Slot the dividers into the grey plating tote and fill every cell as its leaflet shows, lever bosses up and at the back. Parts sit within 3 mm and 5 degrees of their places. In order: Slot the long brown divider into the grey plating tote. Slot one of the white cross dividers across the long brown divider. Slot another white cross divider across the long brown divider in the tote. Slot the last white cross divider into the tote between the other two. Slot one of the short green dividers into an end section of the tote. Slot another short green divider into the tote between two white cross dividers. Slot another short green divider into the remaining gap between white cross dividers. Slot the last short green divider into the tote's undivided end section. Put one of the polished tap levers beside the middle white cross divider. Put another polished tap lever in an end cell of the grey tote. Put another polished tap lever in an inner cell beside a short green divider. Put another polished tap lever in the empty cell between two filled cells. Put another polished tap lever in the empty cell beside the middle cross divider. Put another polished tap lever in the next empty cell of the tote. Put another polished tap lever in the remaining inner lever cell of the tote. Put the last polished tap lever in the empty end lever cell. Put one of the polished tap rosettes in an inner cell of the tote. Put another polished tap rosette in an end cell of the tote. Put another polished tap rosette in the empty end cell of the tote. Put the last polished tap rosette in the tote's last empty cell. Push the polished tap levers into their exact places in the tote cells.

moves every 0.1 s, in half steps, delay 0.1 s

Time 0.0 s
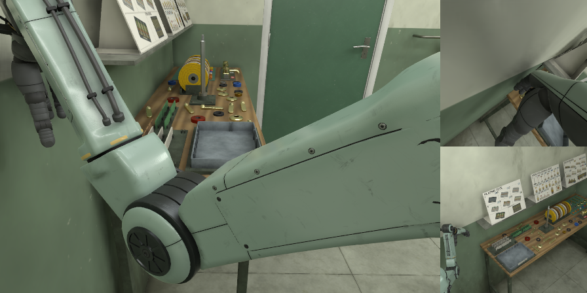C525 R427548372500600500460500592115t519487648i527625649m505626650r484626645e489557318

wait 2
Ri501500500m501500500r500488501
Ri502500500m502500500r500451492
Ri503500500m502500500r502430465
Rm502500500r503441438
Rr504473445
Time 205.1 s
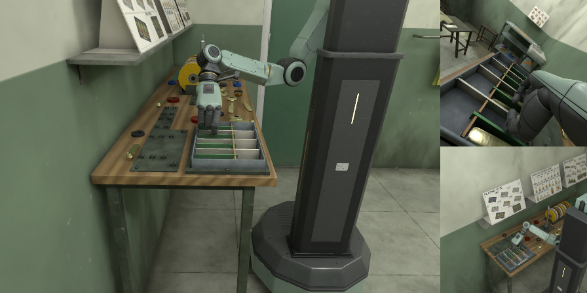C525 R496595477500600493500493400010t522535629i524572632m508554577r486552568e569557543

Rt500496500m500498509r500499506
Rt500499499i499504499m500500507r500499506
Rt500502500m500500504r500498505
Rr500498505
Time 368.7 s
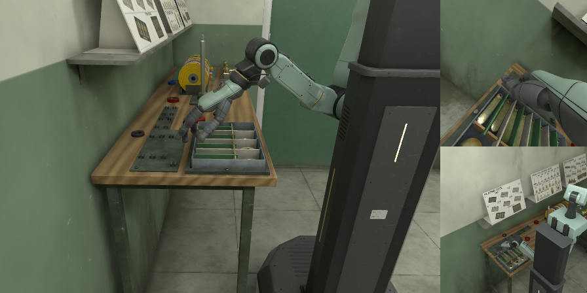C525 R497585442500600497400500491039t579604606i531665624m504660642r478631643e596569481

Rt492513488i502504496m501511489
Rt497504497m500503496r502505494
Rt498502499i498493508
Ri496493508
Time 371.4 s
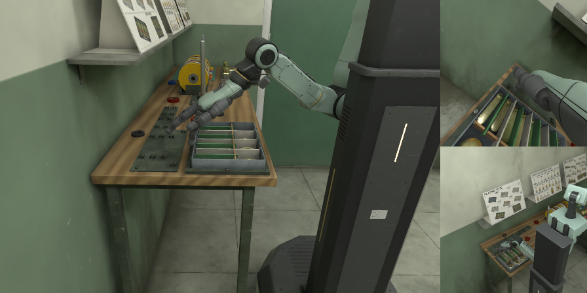C525 R497585442500600497400500491010t569624588i527623650m506684622r478673616e596569481

Ri500501500
R505502503500494503500i500503499
R515510511498484510500
R526518522496472517500i500501500
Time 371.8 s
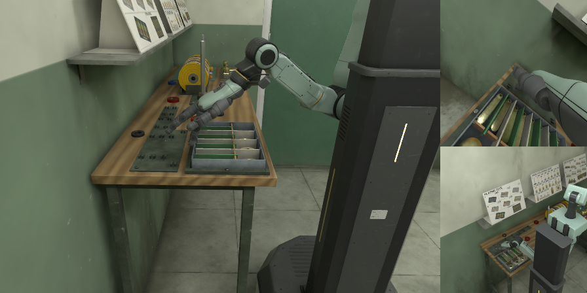C525 R498585442500600497401499489010t569624588i527623650m506684622r478673616e597569482

R537526532495462522500i500499500
R538528533495460525500
R533526530495464522500i500503499
R525520523496474517500i500505499
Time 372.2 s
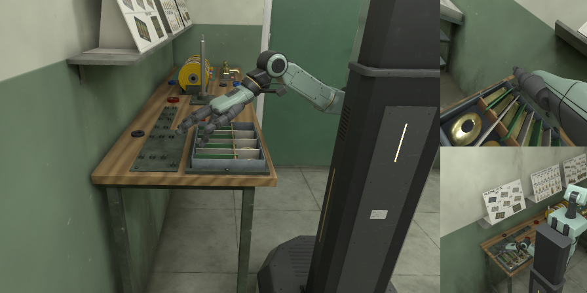C525 R503589447488599493407486467009t569624588i527621650m506684622r478673616e614571490

R514512514497484513500
R506506508500492506500
Ri500499500
hold
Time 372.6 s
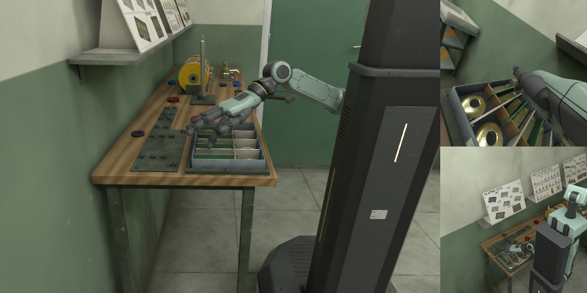C525 R507593451477597487417474451011t569624588i527624649m506684622r478673616e624571492

R500500500
hold
R500508500
R498524501
R498534501
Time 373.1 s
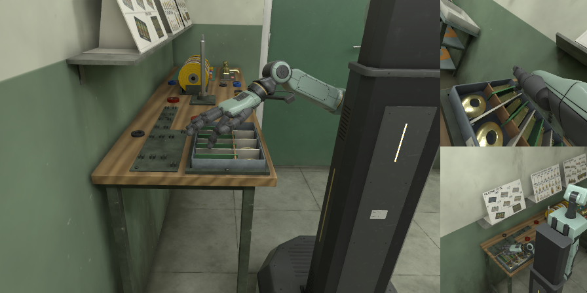C525 R507593451478597488416474452010t569624588i527623650m506684622r478673616e624571492

R500534500
R503528500
R504522502
R505516503
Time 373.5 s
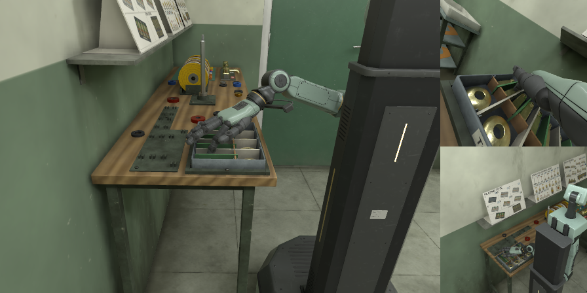C525 R507600451478597488416475452010t569624588i527623650m506684622r478673616e625571492

R505516503i500495502
R505516503i501495502
R507514502i501495502
R510512502i501495502
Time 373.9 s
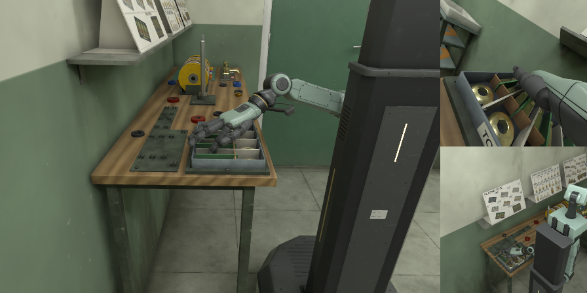C525 R508602452476596486417472452012t569624588i527627648m506684622r478673616e628571492

R514512501i501495502
hold
R508510501
hold
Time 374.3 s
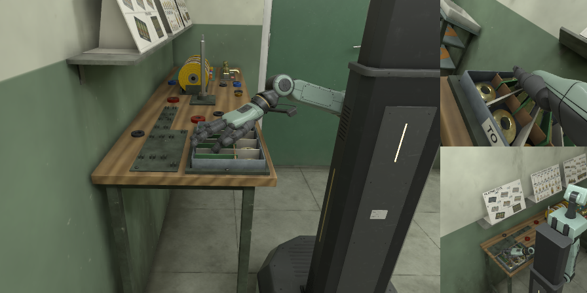C525 R510602452476596486417472452014t569624588i527629648m506684622r478673616e630571493

hold
hold
R497504500
R493500498
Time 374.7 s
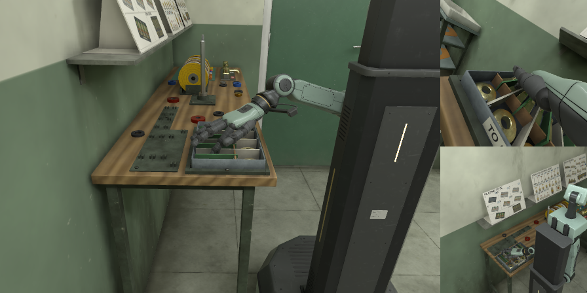C525 R510602452476596486417472452014t569624588i527630647m506684622r478673616e630571493

R492496496i500494502
R492488496
R496474498i500497501
R499460498
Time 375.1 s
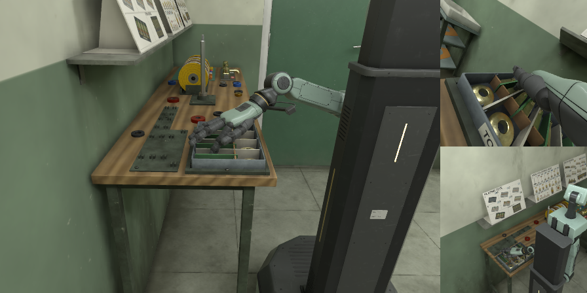C525 R509600451477596487416474452011t569624588i528624649m506684622r478673616e627571492

R500450500
R500448500
R500466500
hold
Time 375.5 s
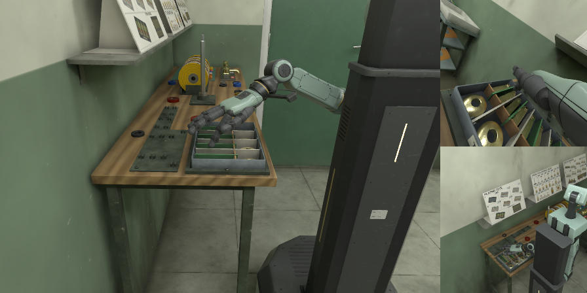C525 R508590451477597487416474452010t569624588i528623650m506684622r478673616e624571492

hold
R500500500
R500500497
R500502482
R500506463
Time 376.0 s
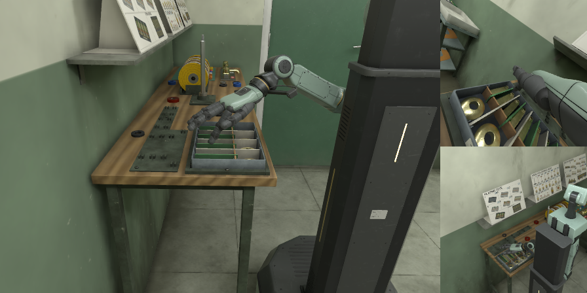C525 R508589451478597488416474452010t569624588i528623650m506684622r478673616e623571492

R501506460
R500506466
R501510476
R501516486
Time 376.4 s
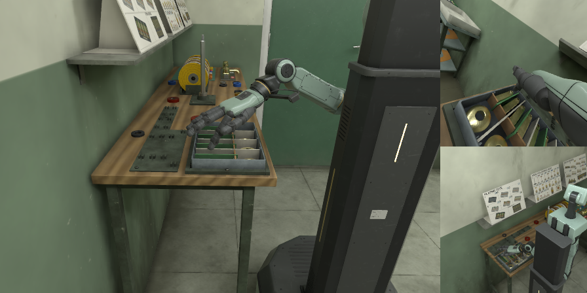C525 R508590444478597488416475452010t569624588i528623650m506684622r478673616e622571492

R502526493
R500532497
R500534497
R502532499
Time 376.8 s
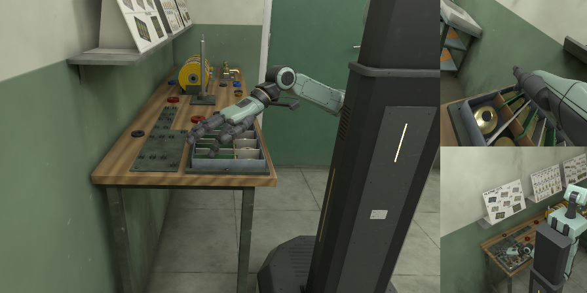C525 R508596441478597488416475452010t569624588i528623650m506684622r478673616e623571492

R504528502
R507520505
R508516506i501499500
R506516508i501496501
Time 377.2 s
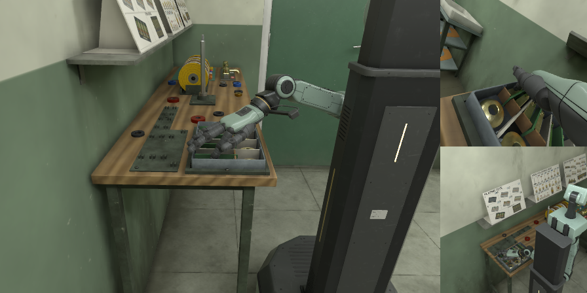C525 R509601441477597487416474452011t569624588i528625649m506684622r478673616e625571493

R502512509
R498508507
R494496502
R490482498
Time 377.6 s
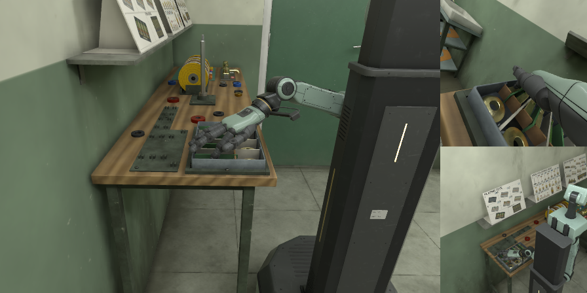C525 R509602442476596486417473452013t569624588i530629648m506684622r478673616e627571493

R490468498i499495502
R496458498
R500450500
R500450500
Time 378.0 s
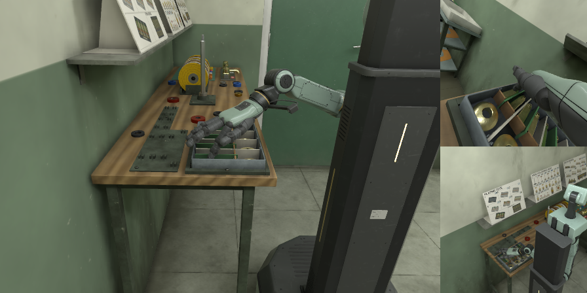C525 R508596442478597487416474452010t569624588i529622650m506684622r478673616e623571492

R500468500
R500490500
hold
hold
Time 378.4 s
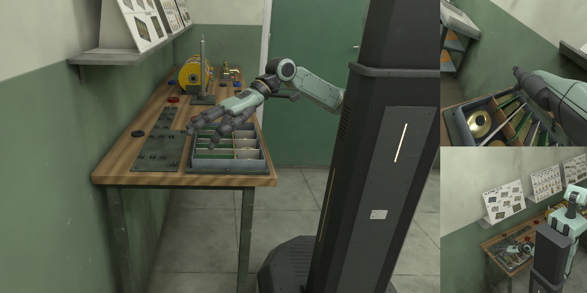C525 R508589442478597488416474452010t569624588i529622650m506684622r478673616e621571492

R495500507500486500500
R488500513500470500500
R484500516502466499500
R484502516502466499500
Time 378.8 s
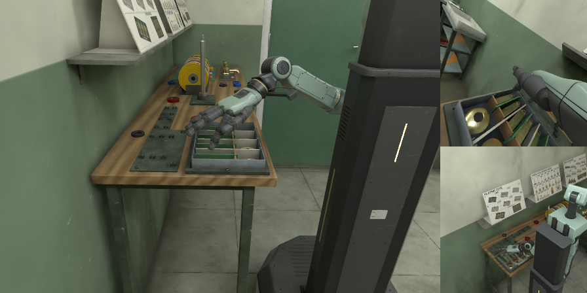C525 R507589443479597485422474443010t569624588i529622650m506684622r478673616e618571491

R485500513502466499500
R485500510502466499500
R482500510500466497500
R482500510500466497500
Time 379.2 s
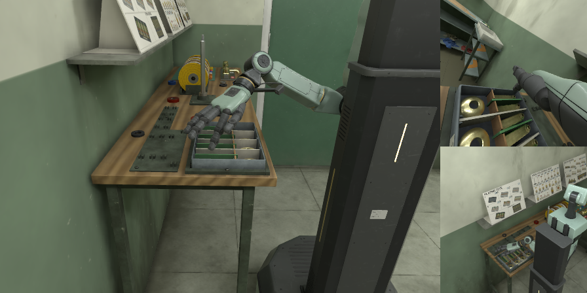C525 R504589446484597482440476424010t569624588i529622650m506684622r478673616e608571490

R481500508502468499500
R482500507502468499500
R481500505502466499500
R478500505502466499500
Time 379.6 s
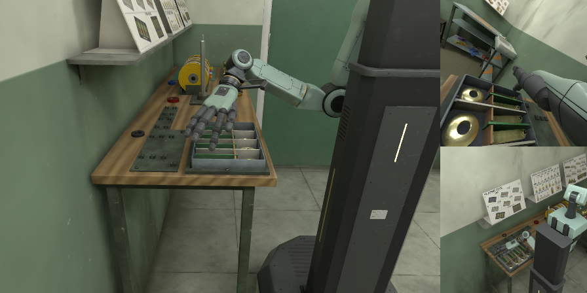C525 R500589448490597479461477411010t569624588i529622650m506684622r478673616e594569490

R478500502500468497500
R480500501500468497500
R480500501502466499500
R482500500502468499500
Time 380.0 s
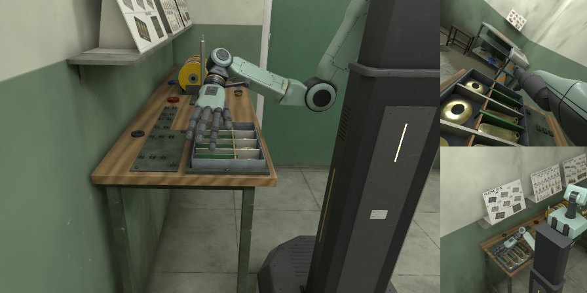C525 R496589448496597477486477404010t569624588i529622650m506684622r478673616e580564491

R489508499500482500500
R496518498
R502528499500500500500
R503534500
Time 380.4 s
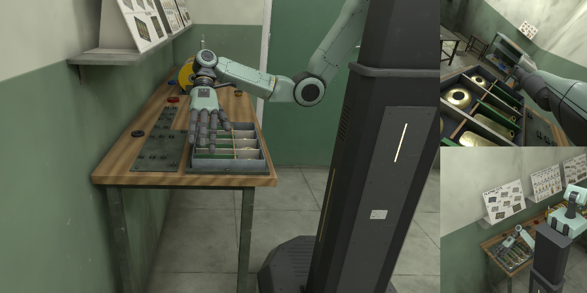C525 R493591448500597477500477403010t569624588i529622650m506684622r478673616e572560491

R500536500
R500534500
R500528503
R499524508
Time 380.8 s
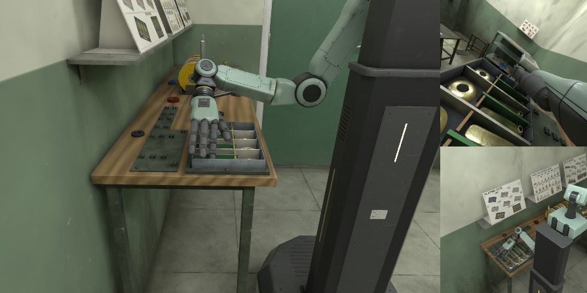C525 R494599448500597477500477403010t569624588i529622650m506684622r478673616e573561491

R499516514i500498501
R497512515
R495510512i500495502
R498506507
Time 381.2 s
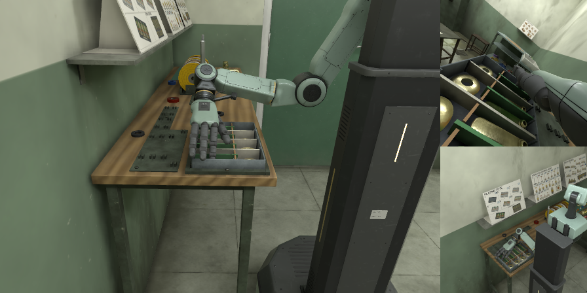C525 R493601450500597476500476403014t569624588i530629648m506684622r478673616e573561492

R501502502
R500498497
R500492494
R499484496
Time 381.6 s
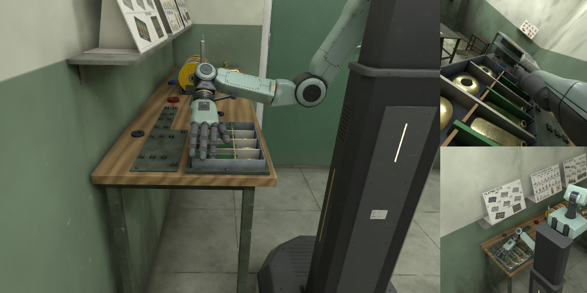C525 R493601450500597477500477403013t569624588i530629648m506684622r478673616e573561491

R500470497
R502458499
R502452499
R499454498
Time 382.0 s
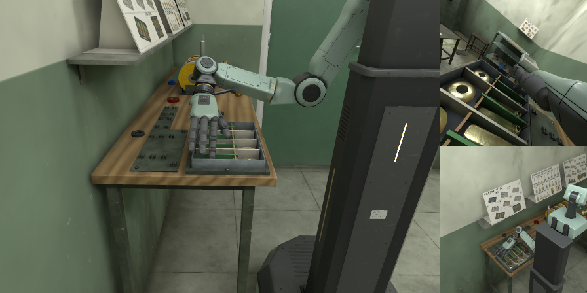C525 R493595449500597477500477403010t569624588i529623650m506684622r478673616e573561491

R499472498
hold
hold
R506500498497512497500
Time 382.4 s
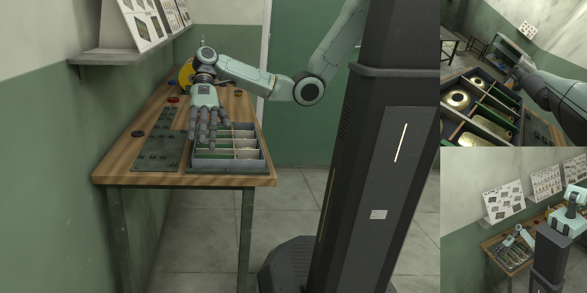C525 R493589449500597478500478403010t569624588i529622650m506684622r478673616e571560491

R513502494496524495500
R521506490494536492500
R524508488489546491500
R530510486487558488500
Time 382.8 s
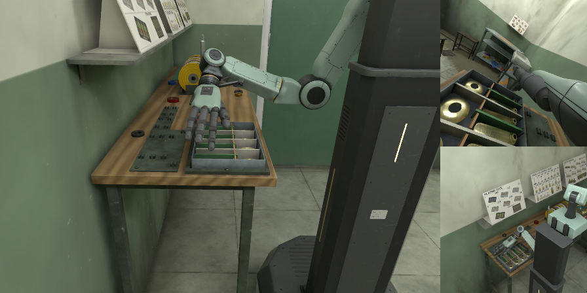C525 R495589447500597475483475405010t569624588i529622650m506684622r478673616e579563491

R533512483486566486500
R534512482486570486500
R534512482487568488500
R533510483488562489500
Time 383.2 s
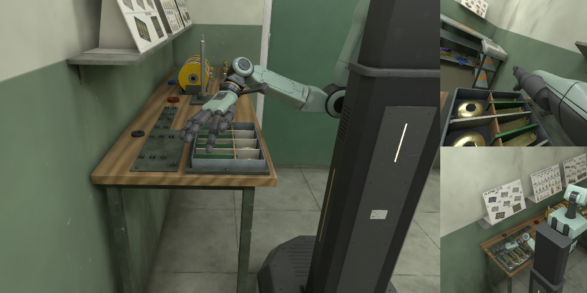C525 R502591443496594466438471427010t569624588i529622650m506684622r478673616e602570490

R530510486488556489500
R524508488489546491500
R519506489492536494500
R514504491495524497500
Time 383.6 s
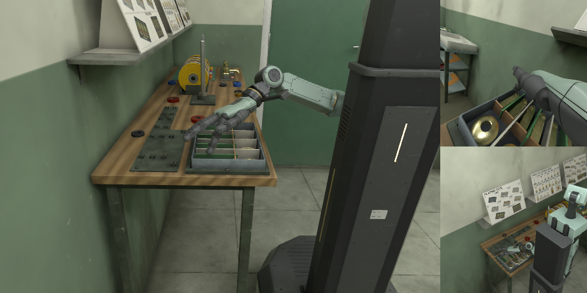C525 R508593440489592461411473462010t569624588i529622650m506684622r478673616e621571491

R508504494499514498500
R503502497500506500500
hold
hold
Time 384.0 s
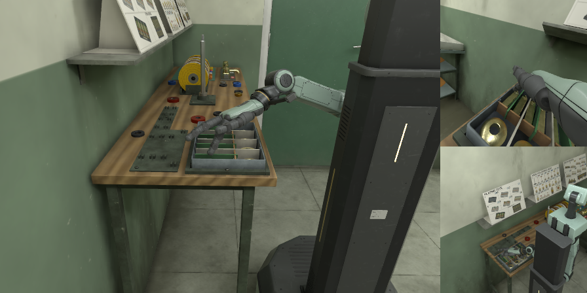C525 R510594439485591461407474475010t569624588i529622650m506684622r478673616e626571493

R500510503
R501522504
R501524502
R500522497
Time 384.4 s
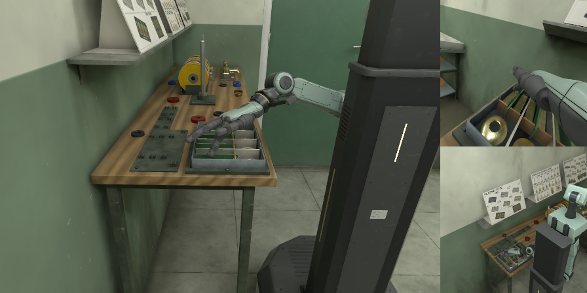C525 R510596439485591461407474475010t569624588i529622650m506684622r478673616e627571493

R501522492
R501520489
R502518493
R503516497i501500500
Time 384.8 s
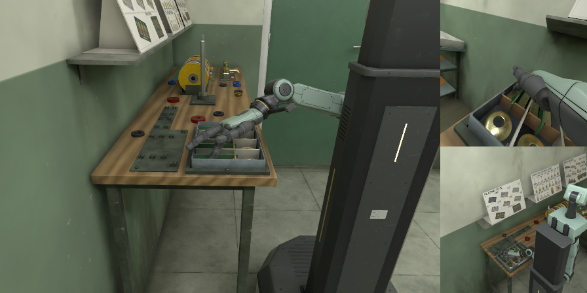C525 R510601438485591461407474475010t569624588i529622650m506684622r478673616e627571493

R506516500i501499500
R506516500
R504514502i500497501
R502514506i499498501
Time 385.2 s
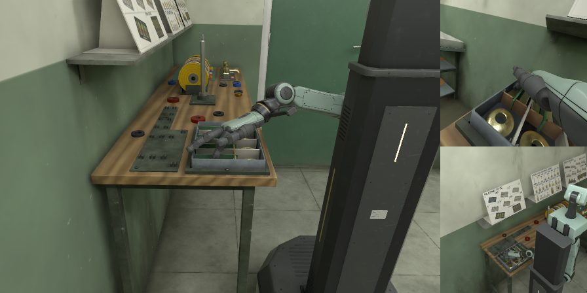C525 R510602438483590460407472475011t569624588i530625649m506684622r478673616e629571493

R501512510
R499510511
Ri498495502r499500501
hold
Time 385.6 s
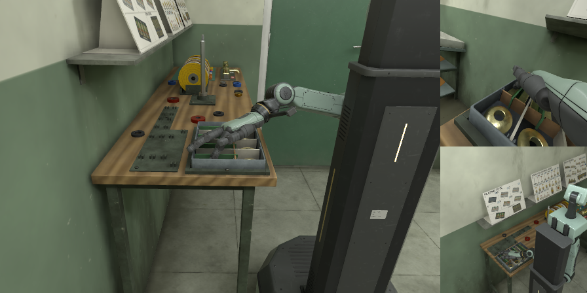C525 R510603439483590460408472474012t569624588i532627648m506684622r478674616e629571493

R499506498
R499500496
R499494496
R497490497
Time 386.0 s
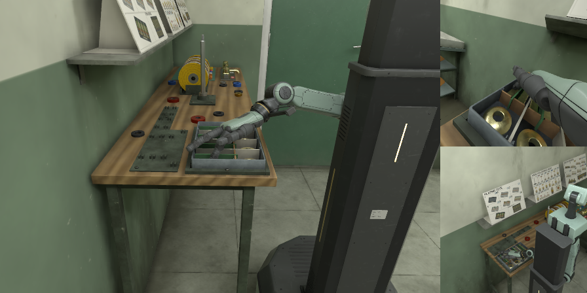C525 R510602439484590460407472475011t569624588i531625649m506684622r477674616e629571493

R497482500
R498474504
R500466503
R500460500
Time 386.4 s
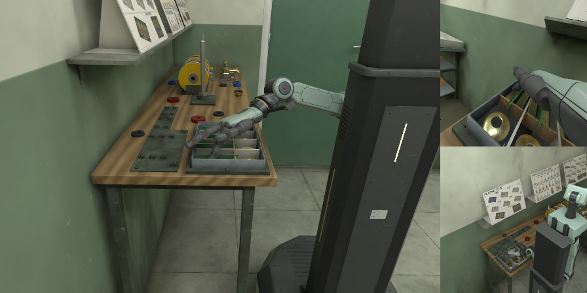C525 R510599439485591461407474475009t569624588i530620651m506684622r477674617e627571493

R500454500
R500454500
R500472500
hold
